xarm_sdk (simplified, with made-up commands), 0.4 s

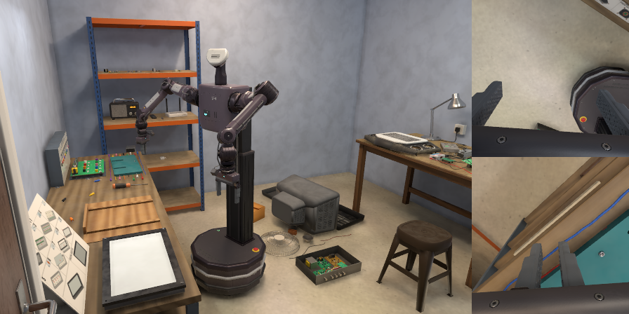R 208 -682 831, 0 0 -100, 87 49 0, 18. L 439 455 897, 0 0 -100, 0 -100 0, 110. Base. Camera 1427 1488 1525, -68 -67 -29, -70 71 0
right.set_servo_cartesian([208.1, -681.7, 830.9, -180.0, 0.0, 119.3])
right.set_gripper_position(141)
left.set_servo_cartesian([439.0, 455.2, 896.9, 180.0, 0.1, 0.0])
left.set_gripper_position(850)
base.move(0.0, 0.0, 0.0)

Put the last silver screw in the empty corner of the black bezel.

right.set_servo_cartesian([266.5, -677.7, 828.6, -180.0, -0.1, 131.9])
left.set_servo_cartesian([439.2, 455.0, 896.9, 180.0, 0.1, 0.0])
base.move(0.2, 0.2, 0.0)
